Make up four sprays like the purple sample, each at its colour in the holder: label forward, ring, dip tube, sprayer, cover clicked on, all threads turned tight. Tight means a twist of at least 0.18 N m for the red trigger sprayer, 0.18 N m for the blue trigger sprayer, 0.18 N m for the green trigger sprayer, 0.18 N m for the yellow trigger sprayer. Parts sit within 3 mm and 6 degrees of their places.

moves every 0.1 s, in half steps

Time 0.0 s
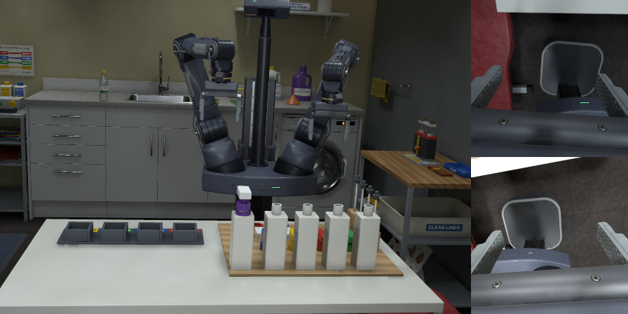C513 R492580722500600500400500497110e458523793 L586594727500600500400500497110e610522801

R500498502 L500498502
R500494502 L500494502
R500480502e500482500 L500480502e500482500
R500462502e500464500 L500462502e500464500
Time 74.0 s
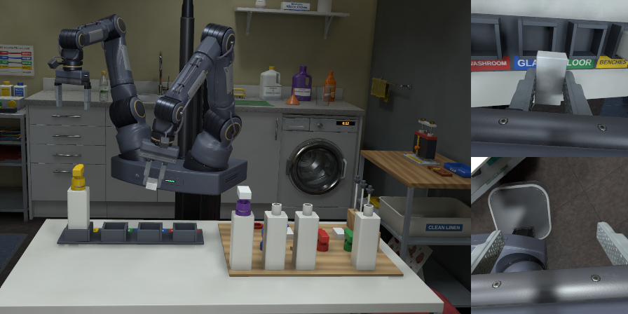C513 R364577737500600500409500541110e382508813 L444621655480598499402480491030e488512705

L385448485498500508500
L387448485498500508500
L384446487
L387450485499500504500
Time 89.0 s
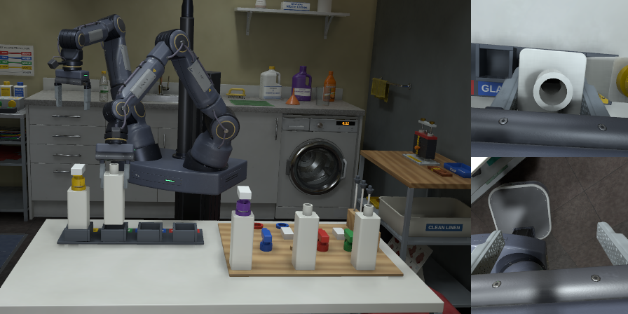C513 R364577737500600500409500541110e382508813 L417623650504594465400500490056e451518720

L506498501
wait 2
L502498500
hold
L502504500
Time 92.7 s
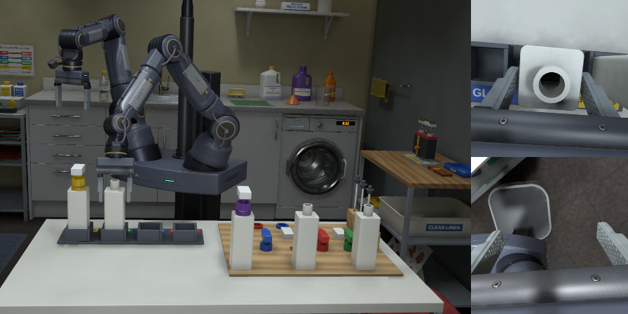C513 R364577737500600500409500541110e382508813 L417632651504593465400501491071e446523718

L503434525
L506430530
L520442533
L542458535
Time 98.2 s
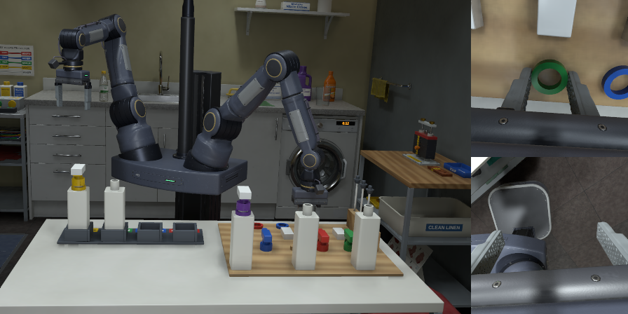C513 R364577737500600500409500541110e382508812 L569661691500600500400500490041e540530702

L482472496
L456466493
L433468488498500500500
L408466479
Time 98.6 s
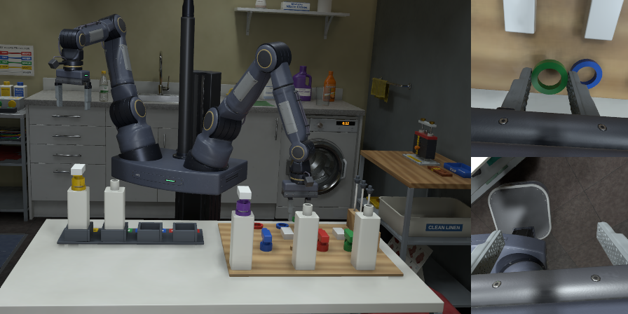C513 R364577737500600500409500541110e382508812 L558654688501600499400501490041e533524704

L393464474498500502500
L383462474496500501500
L381464474494500499500
L381462472492500498500
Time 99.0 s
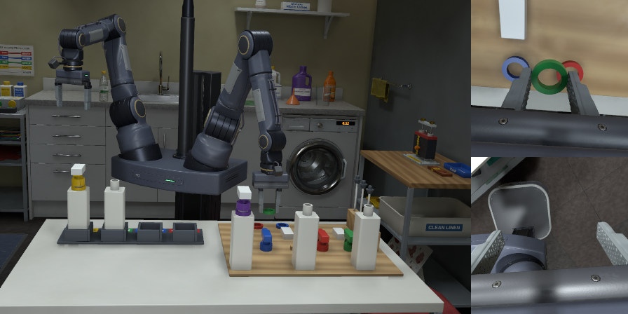C513 R364577737500600500409500541110e382508812 L532646682502600496400501490041e518515707

L385462472492500500500e447468532
L381462472491500502500e459472539
L379460471490500500500e464478537
L377458471488500500500e459480532
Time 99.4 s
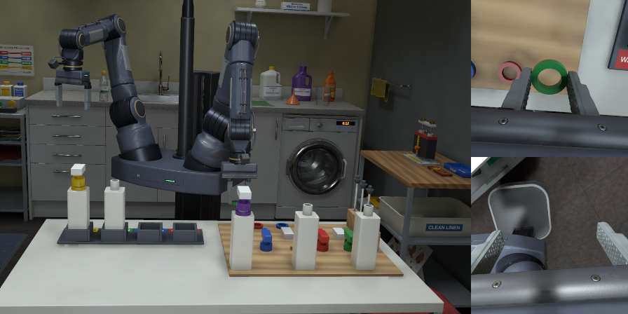C513 R364577737500600500409500541110e382508812 L507637675502599489400501490041e507509715

L379458471488500500500
L380460469490500500500
L378460469490500500500
L379460471489500502500
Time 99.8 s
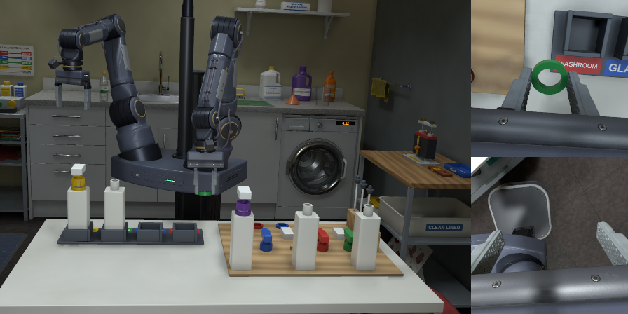C513 R364577737500600500409500541110e382508812 L481629669503598481400501490041e494506720

L379460471489500502500
L379460471492500500500
L379458471492500500500
L381458474494500501500
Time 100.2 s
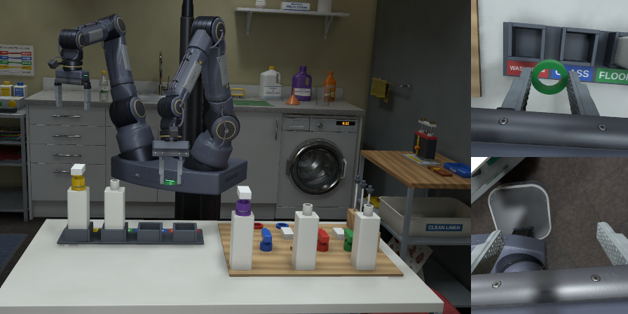C513 R364577737500600500409500541110e382508812 L454620662503597475401501490041e480506723

L380458476496500501500
L385462474
L387466473498500502500
L403478474
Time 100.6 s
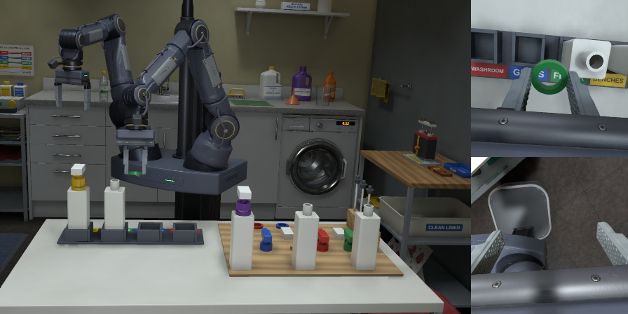C513 R364577737500600500409500541110e382508812 L429612656503596473401501490041e466509723

L419490475
L447502479
L469506483
L486504491
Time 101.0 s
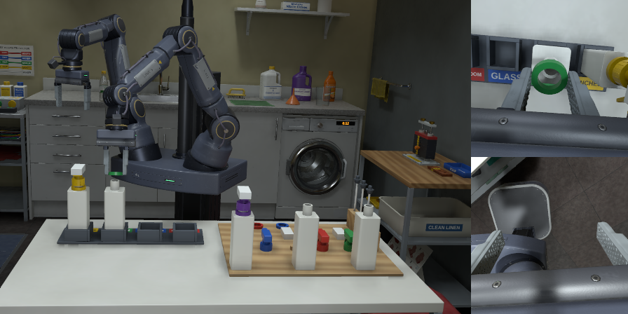C513 R364577737500600500409500541110e382508813 L418613652503596473401501490041e457514720

hold
hold
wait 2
L504500501
L506500501
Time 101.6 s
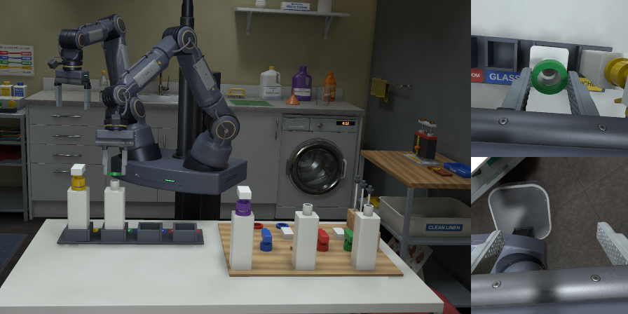C513 R364577737500600500409500541110e382508813 L417613652503596473401500490041e457515720

hold
L504498501
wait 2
L502500500
L502504500
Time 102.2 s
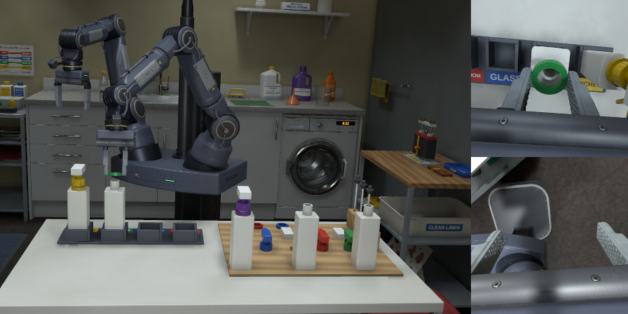C513 R364577737500600500409500541110e382508813 L418613652503596473401500490041e457515720

L500510500
L502512500500500498500
L502510502
L502506500
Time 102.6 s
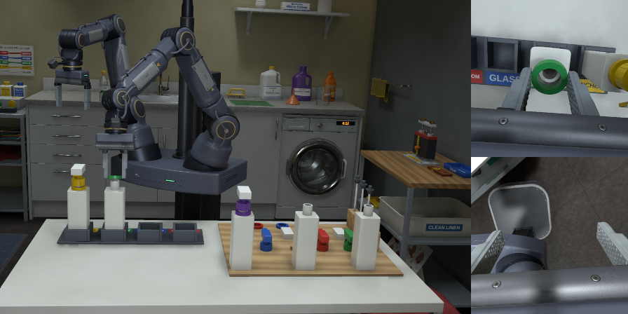C513 R364577737500600500409500541110e382508813 L418616651504596473401501490041e456516719

L503502495504500501500
L504500493510500502500
L503502496522500502500
L502504498530500504500
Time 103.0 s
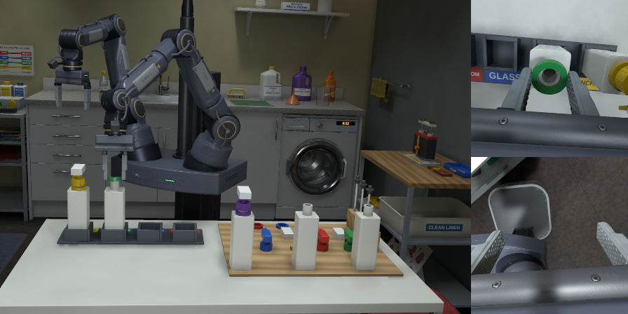C513 R364577737500600500409500541110e382508813 L418617650503598481401501490041e457517714

L502506500532500504500
L502506502528500504500
L501508504
L501510504504500501500
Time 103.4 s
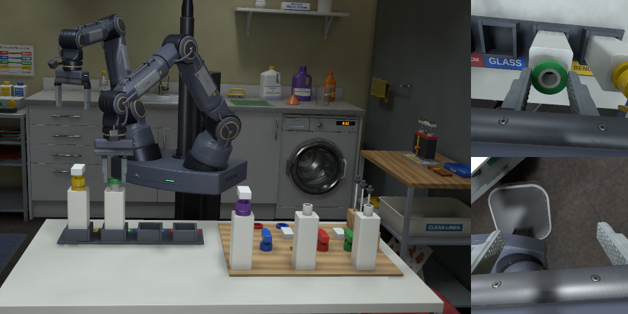C513 R364577737500600500409500541110e382508813 L418618650501600500400501490041e459521705

L501510504
L504510501
L504510501
L502510500
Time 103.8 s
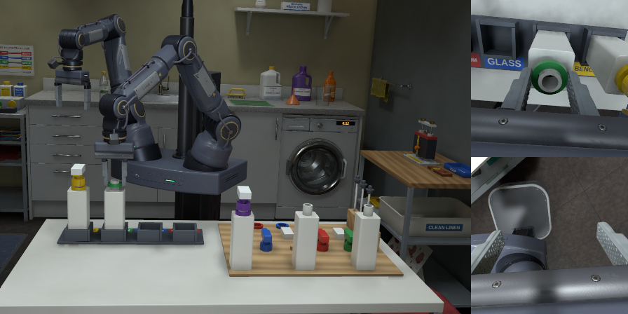C513 R364577737500600500409500541110e382508813 L418621650501600500400501490041e458522705

L502510502
L502510502
L502506500
hold
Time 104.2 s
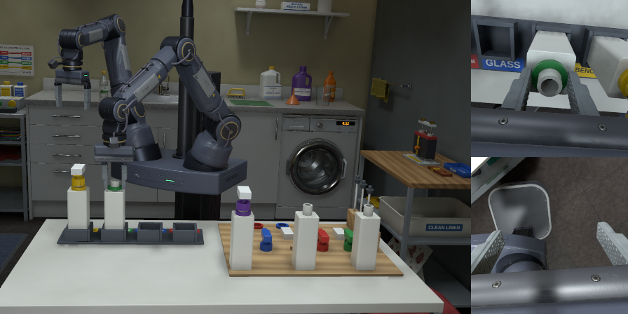C513 R364577737500600500409500541110e382508813 L418623651501600500401501490041e457523704

hold
L502498500500500500514
hold
hold
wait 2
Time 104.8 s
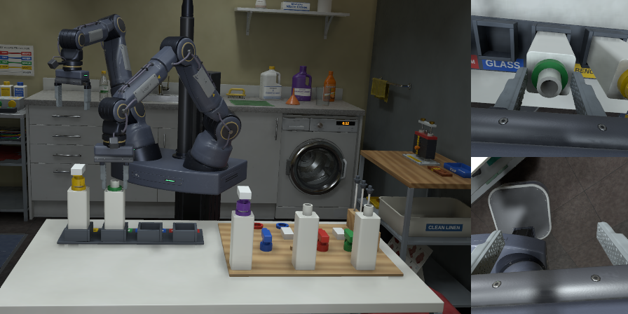C513 R364577737500600500409500541110e382508813 L418623650501600500401501490055e457523704

hold
hold
hold
L502476502
L504454503500500500475
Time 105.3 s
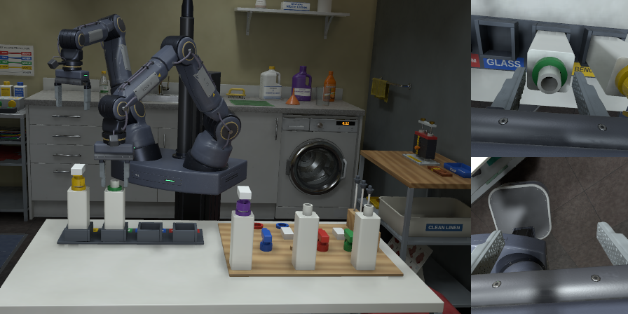C513 R364577737500600500409500541110e382508813 L418620650501600500400501490055e458522704

L513448505
L525456507
L553466511
L582476517
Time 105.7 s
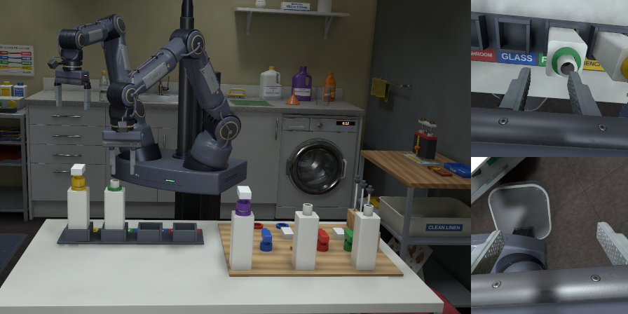C513 R364577737500600500409500541110e382508813 L426611652501600500400501490036e464517708

L608482522
L621488527
L629492528
L629494528
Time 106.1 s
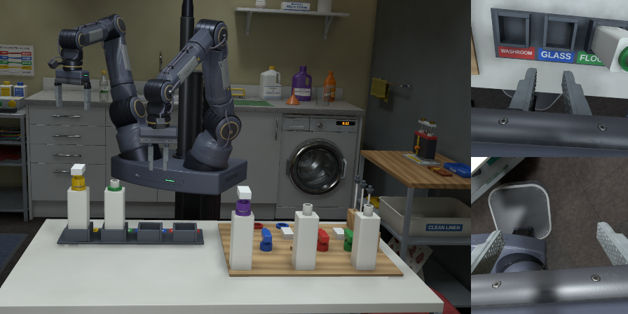C513 R364577737500600500409500541110e382508813 L449609657501600500401501490030e483509714

L627496528
L627498528
L627500530
L627500530500500500500
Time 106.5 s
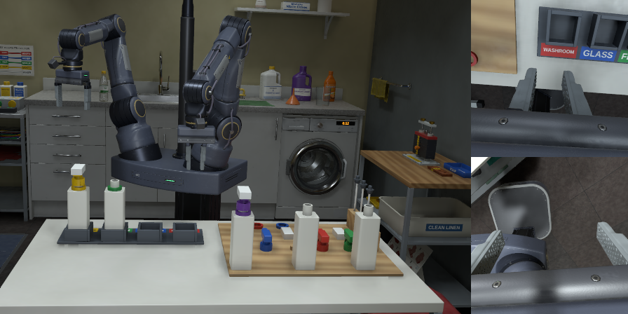C513 R364577737500600500409500541110e382508812 L476609663501600500400501490030e502505722

L629502530
L625502530
L625500530
L627500530
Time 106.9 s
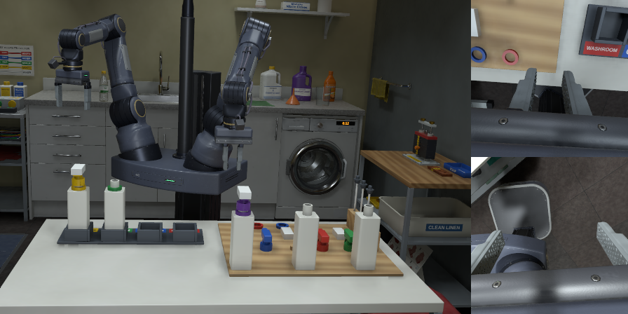C513 R364577737500600500409500541110e382508812 L507609670500600500400500490030e519506732

L627500530
L627498530e540512543
L627498530
L627500530
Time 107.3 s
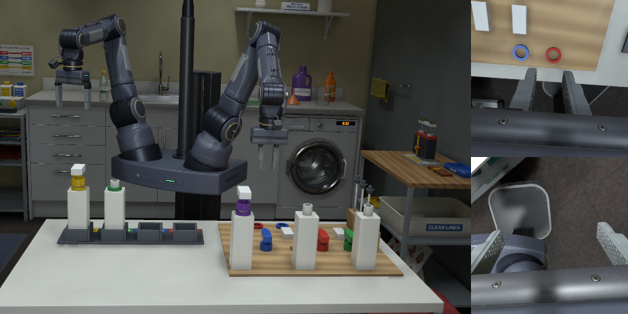C513 R364577737500600500409500541110e382508812 L531609676500600500400500490030e528509742

L625500530
L619500528
L601500525
L582498519e434486415
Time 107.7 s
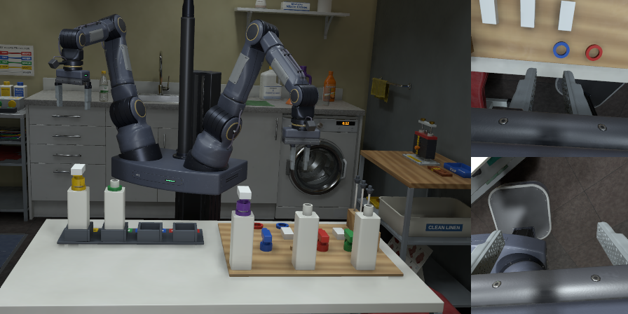C513 R364577737500600500409500541110e382508812 L557610682500600500401500490030e525508739

L574496515e432496394
L584500517e459514392
L596502522e494530401
L609502528e522542411
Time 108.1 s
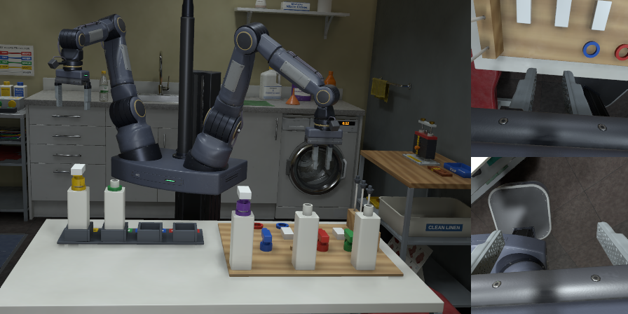C513 R364577737500600500409500541110e382508812 L575610686500600500400500490030e515510716

L612500529e545550430
L614498531e561554443
L604498529e564554458
L581500525e554544474
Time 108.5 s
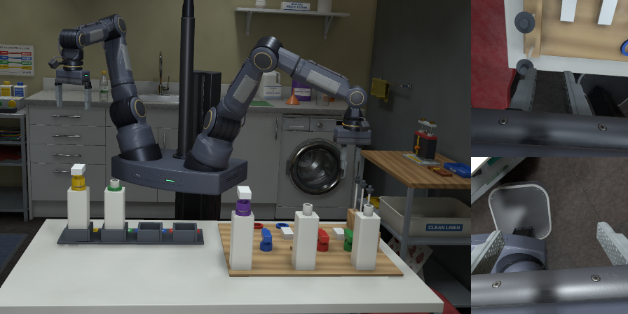C513 R364577737500600500409500541110e382508812 L601610692500600500400500490030e527522703

L556498517e540532486
L536498513e526520493
L515498507e511510498
hold
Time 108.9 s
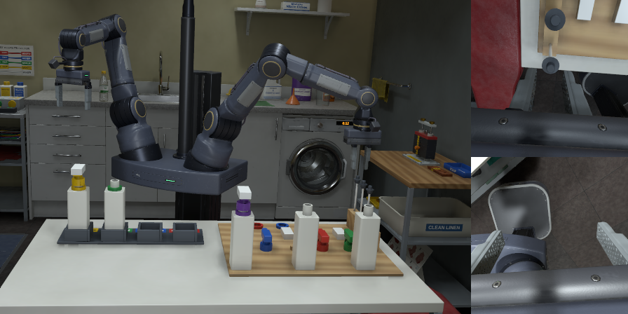C513 R364577737500600500409500541110e382508812 L608610694500600500400500490030e534527700

hold
L500498502
L500504502
L497518504498500500500
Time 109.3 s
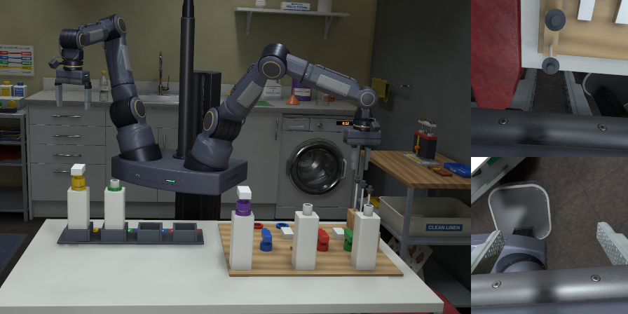C513 R364577737500600500409500541110e382508812 L608611694500600500400500490030e534527700

L495528505
L497530504
L498526502
L500518502
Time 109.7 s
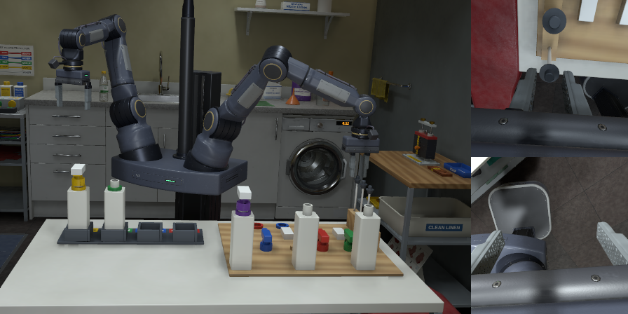C513 R364577737500600500409500541110e382508812 L607617695500600500400500490030e535529699

L500508502
L500502502
hold
L498498502500500500470
hold
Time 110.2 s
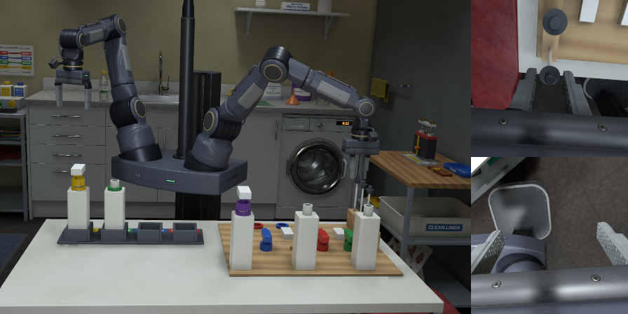C513 R364577737500600500409500541110e382508812 L607618694500600500400500490030e535529699

hold
L499498504
hold
hold
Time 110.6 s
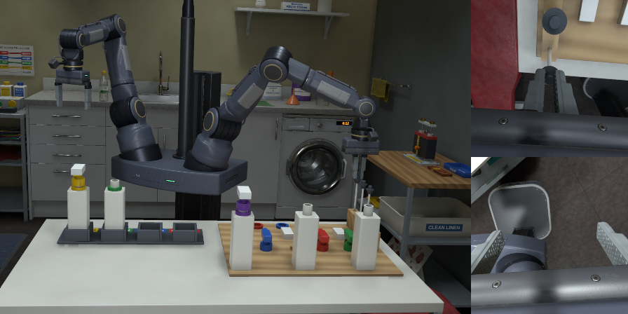C513 R364577737500600500409500541110e382508812 L607618695500600499400500490010e535529699

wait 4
L498498502
L495498503
hold
hold
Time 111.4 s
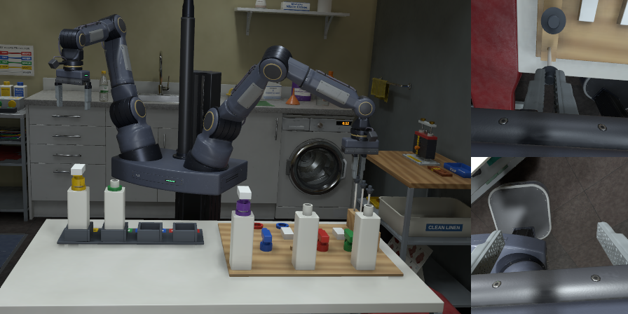C513 R364577737500600500409500541110e382508812 L607618695501600499400501490010e535529699

hold
L498474502
L498448502
L498432502
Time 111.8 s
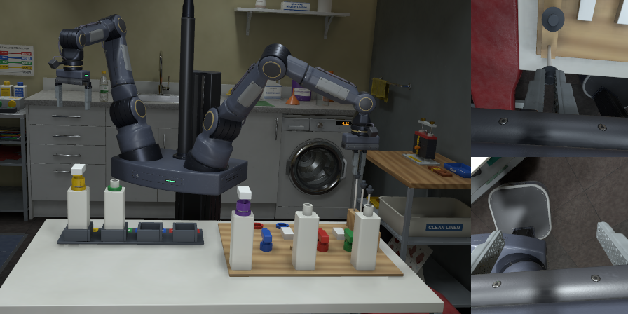C513 R364577737500600500409500541110e382508812 L607613695501600500400500490010e533527701

L498430502
L492444500e485482511
L482462498
L457474491
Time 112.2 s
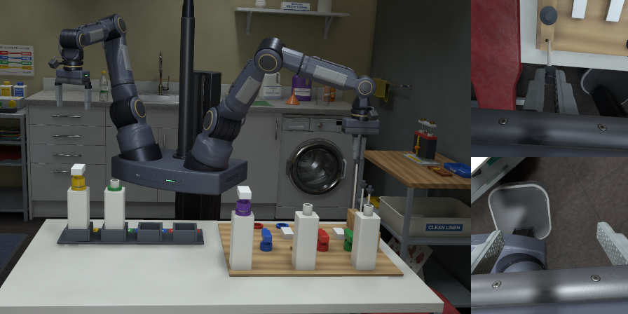C513 R364577737500600500409500541110e382508812 L605601694501600500400500490010e530522704

L431476486
L404478482e452436586
L386478477e467434632
L377476475500500502500
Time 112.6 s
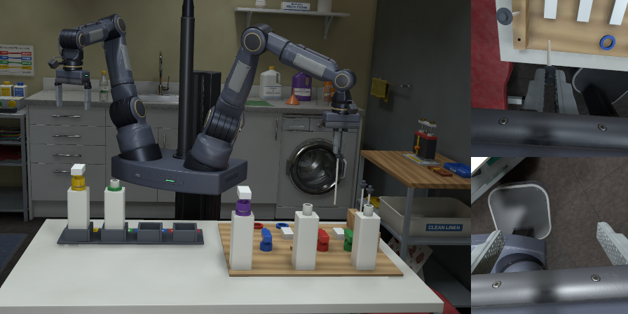C513 R364577737500600500409500541110e382508812 L586597690501600499400501490010e520509723

L371476474
L375478472
L371476472
L373478472
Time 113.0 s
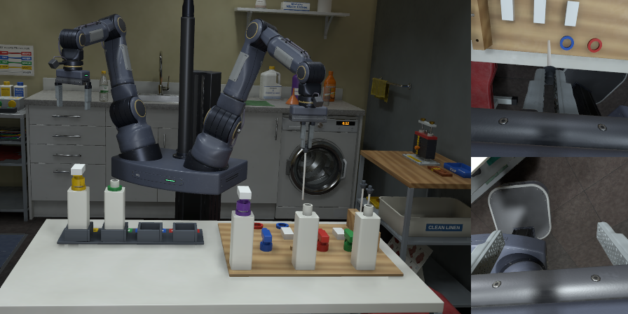C513 R364577737500600500409500541110e382508812 L558592684500600499400500490010e525508750

L369478471
L369478471500500500500
L373478472
L371478472
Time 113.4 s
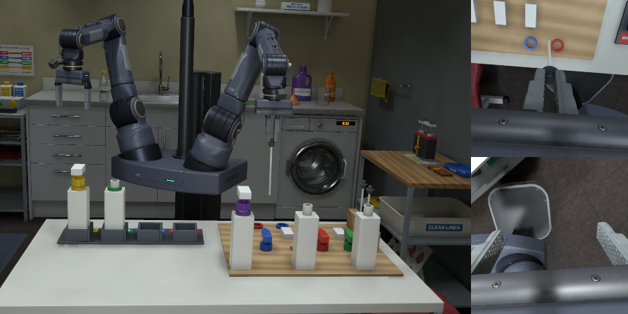C513 R364577737500600500409500541110e382508812 L530587677501600499400501491010e527509754

L369478471
L371480472
L371480470
L371480470
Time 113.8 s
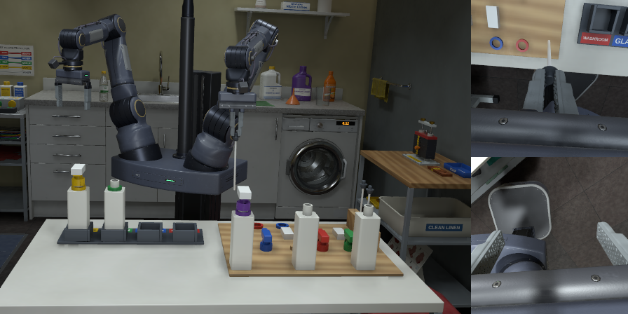C513 R364577737500600500409500541110e382508812 L502582670501600499400501490010e525507744

L371478472
L373478472
L371478472
L373480472
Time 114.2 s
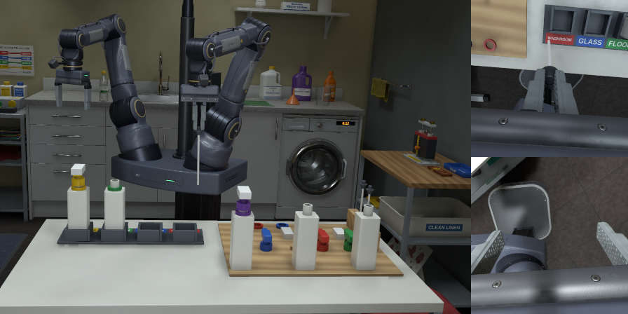C513 R364577737500600500409500541110e382508812 L477578665501600499400501490010e517507728

L371478472
L373478472
L373476472
L377478473
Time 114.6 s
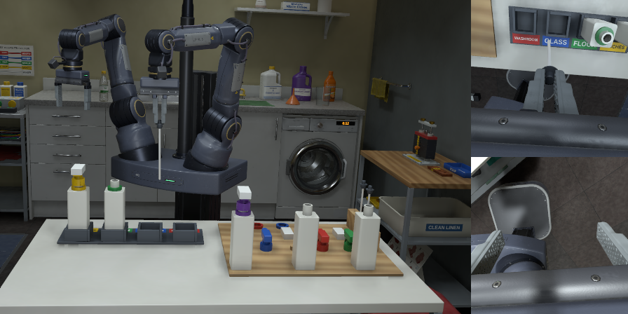C513 R364577737500600500409500541110e382508812 L445573657501600499400501490010e500509713

L383480474
L396486479
L414492482
L439496488
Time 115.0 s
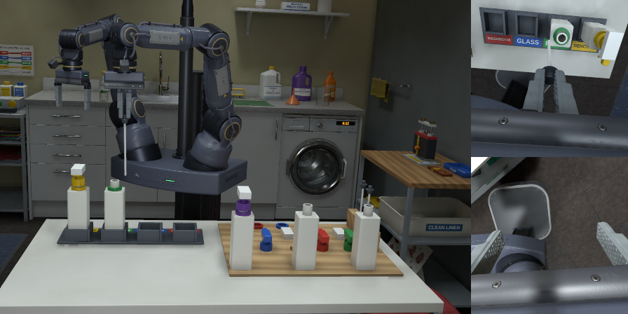C513 R364577737500600500409500541110e382508813 L422570652501600499400501490010e482514703

L463500492
L484500497
hold
hold
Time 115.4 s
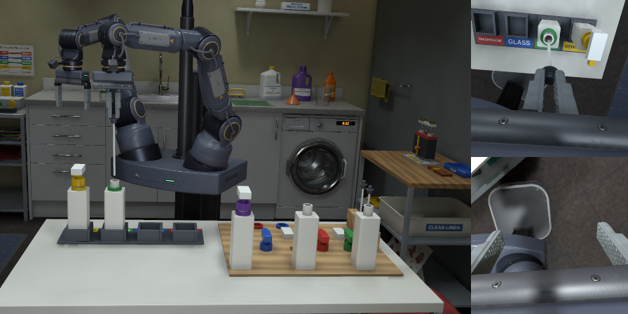C513 R364577737500600500409500541110e382508813 L417570651501600499400501490010e477516701

hold
hold
L504498501
L506498501
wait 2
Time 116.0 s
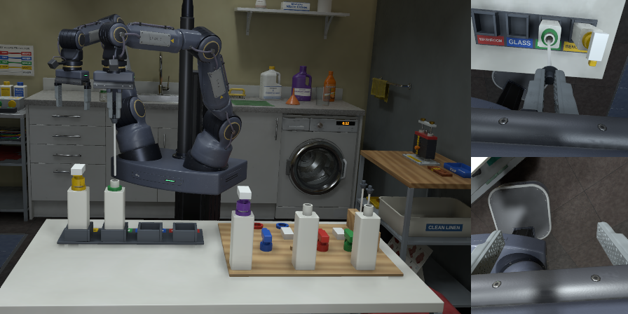C513 R364577737500600500409500541110e382508813 L417570651501600499400501490010e477516701

hold
L504508501
L504518499502500502500
L504528499
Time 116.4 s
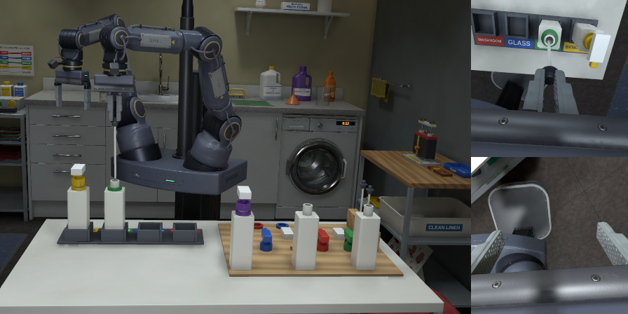C513 R364577737500600500409500541110e382508813 L418573650500600500400500490010e478516701

L502534500
L502544502
L502554502
L502566502
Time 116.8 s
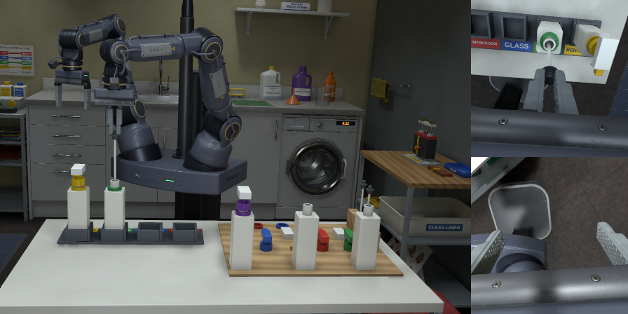C513 R364577737500600500409500541110e382508813 L418584650500600500400500490010e479517700

L502576500
L502580500
L502582500
L504574501
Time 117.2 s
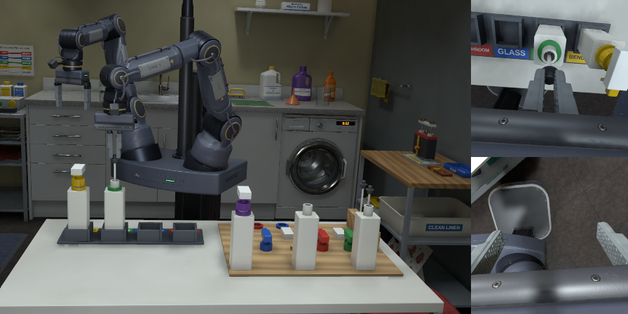C513 R364577737500600500409500541110e382508813 L418602650500600500400500490010e477519697

L504566503
L502550502
L502538502
L502528502
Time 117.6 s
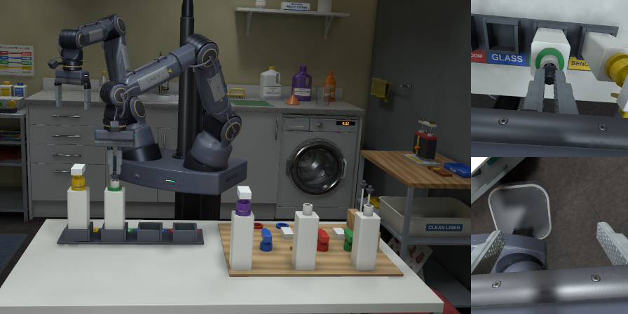C513 R364577737500600500409500541110e382508813 L418613650500600500400500490010e475522694

L502520500
L502514500
L502510500
hold
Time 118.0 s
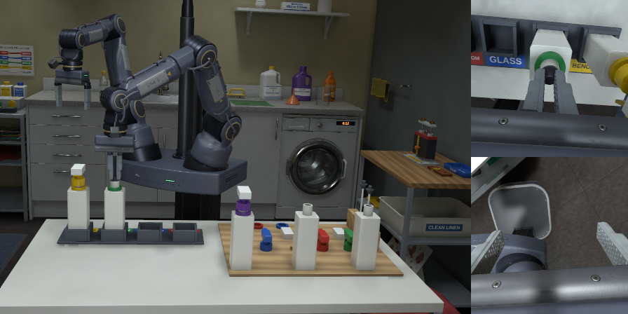C513 R364577737500600500409500541110e382508813 L418616650500600500400500490010e474523693

hold
L502498502
hold
hold
hold
L502498502500500500518
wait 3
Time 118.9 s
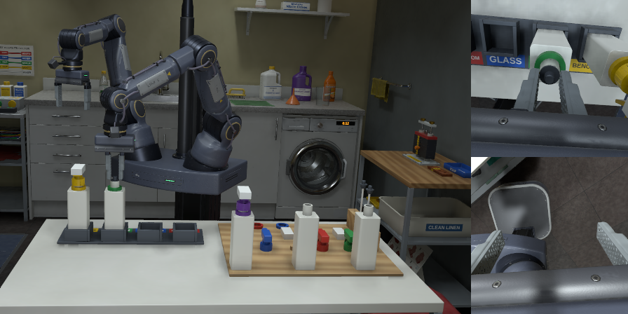C513 R364577737500600500409500541110e382508813 L418616650500600500400500490028e474523693

hold
hold
hold
hold
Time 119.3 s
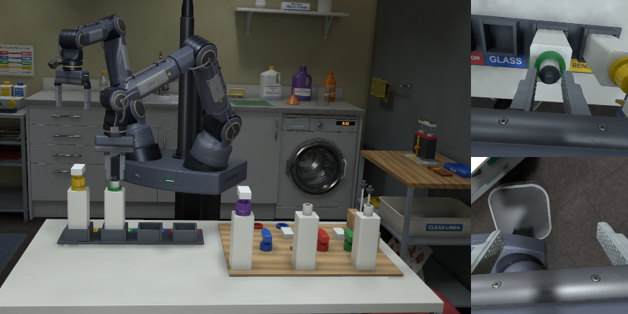C513 R364577737500600500409500541110e382508813 L418616650500600500400500490028e474523693

hold
hold
hold
hold
